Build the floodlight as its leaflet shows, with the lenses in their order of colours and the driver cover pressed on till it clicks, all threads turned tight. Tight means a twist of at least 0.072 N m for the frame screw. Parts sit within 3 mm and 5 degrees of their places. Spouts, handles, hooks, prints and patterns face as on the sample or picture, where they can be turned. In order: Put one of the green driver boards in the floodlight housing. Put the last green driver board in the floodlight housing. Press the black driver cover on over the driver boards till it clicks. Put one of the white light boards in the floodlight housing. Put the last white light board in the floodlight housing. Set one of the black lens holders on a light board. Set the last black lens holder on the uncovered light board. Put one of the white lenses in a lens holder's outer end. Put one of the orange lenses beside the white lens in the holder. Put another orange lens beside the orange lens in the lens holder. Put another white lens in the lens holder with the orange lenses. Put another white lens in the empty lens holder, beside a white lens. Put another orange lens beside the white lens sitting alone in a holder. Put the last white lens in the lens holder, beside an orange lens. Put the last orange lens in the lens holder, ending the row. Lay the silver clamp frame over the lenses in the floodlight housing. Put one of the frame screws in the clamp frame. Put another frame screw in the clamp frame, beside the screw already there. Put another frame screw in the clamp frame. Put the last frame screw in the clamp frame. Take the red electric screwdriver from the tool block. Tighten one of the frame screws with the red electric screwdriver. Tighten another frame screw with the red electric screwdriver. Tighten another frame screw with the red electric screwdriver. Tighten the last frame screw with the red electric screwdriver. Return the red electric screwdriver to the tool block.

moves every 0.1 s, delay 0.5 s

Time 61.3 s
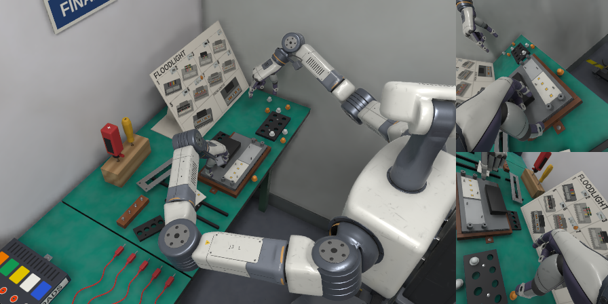C545 R534728554500600500403500476054t515499625i515594625m506544574r490540566l479539559e612709513 L492743472500600500439500421035t515482624i515409625m506456575r490460566l479461560e476698374

Li500505500
Li500505500
Li500505500
Li500505500
Li500505500
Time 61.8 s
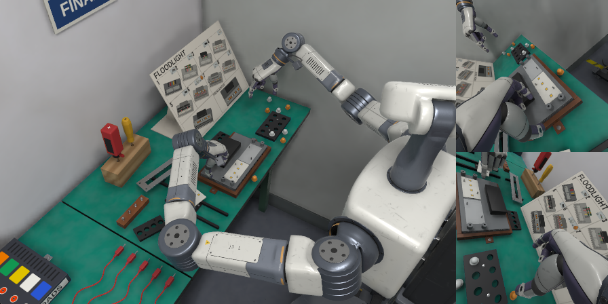C545 R534728554500600500403500476054t515499625i515594625m506544574r490540566l479539559e612709513 L492743472500600500439500421034t515486624i515417625m506456575r490460566l479461560e476698374

Li500505500
Li500505500
Li500505500
Li500505500
Li500505500
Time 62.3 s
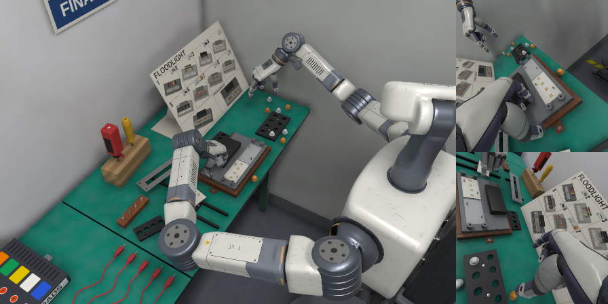C545 R534728554500600500403500476054t515499625i515594625m506544574r490540566l479539559e612709513 L492743472500600500439500421031t515486624i515424625m506456575r490460566l479461560e476698374

Li500505500
Li500505500
Li500505500
Li500506500
Li500506500
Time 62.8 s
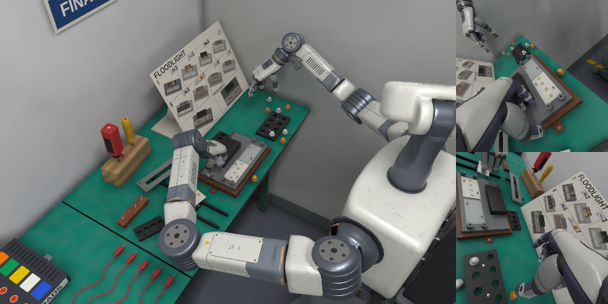C545 R534728554500600500403500476054t515499625i515594625m506544574r490540566l479539559e612709513 L492743472500600500439500421027t515486624i516432626m506456575r490460566l479461560e476698374

Li501506500
Li501506500
Li501506500
Lt500496500
Lt500491500i501506498m500500498r500500499l500500499
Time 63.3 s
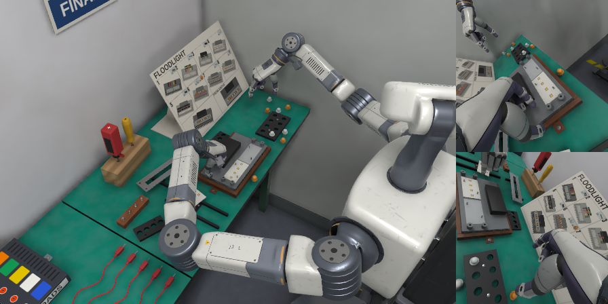C545 R534728554500600500403500476054t515499625i515594625m506544574r490540566l479539559e612709513 L492743472500600500439500421024t515486624i516439626m506456575r490460566l479461560e476698374

Lt500493500i500503499m500500499r499500500l499500500
Lt500493500l500500501
Lt500493500m500500501l500500501
Lt500493500
L500498500t500493500
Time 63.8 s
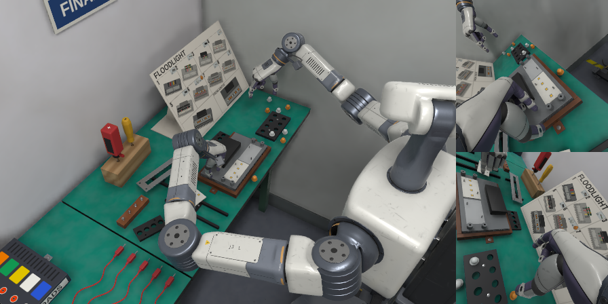C545 R534728554500600500403500476054t515499625i515594625m506544574r490540566l479539559e612709513 L492743472500600500439500421019t515486624i517447626m506456575r490460566l479461560e476698374

L500492500t500493500
L498486498t499500500i499491501
L490488490500501500500t499514500i498473500
L480496481500503500500t499527500i498464500
L470507471500504500500t500535500i498458499
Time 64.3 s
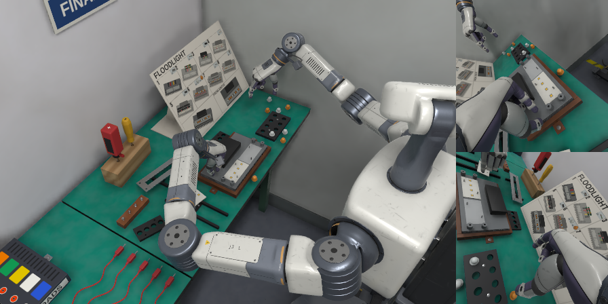C545 R534728554500600500403500476054t515499625i515594625m506544574r490540566l479539559e612709513 L492743472500600500439500421005t515473624i517450625m506456574r490460566l478461560e476698374

L464515465500504500500t501527499i500467498
L463522463500505500500t501519498e496506472
L466525466500505500500
L475526476499504500500
L485524485499503500500
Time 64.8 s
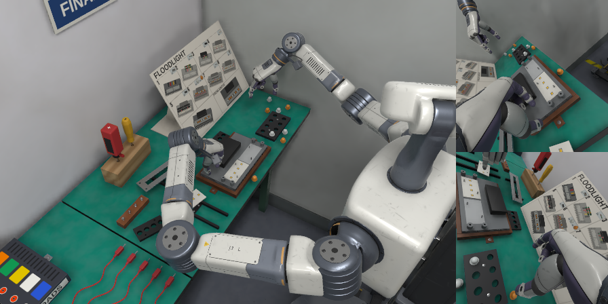C545 R534728554500600500403500476054t515499625i515594625m506544574r490540566l479539559e612709513 L488739469500600500438500422025t515482625i515428626m506456574r490460566l478461560e475696371

L493514494
L498505498
hold
L501500500500500500500
hold
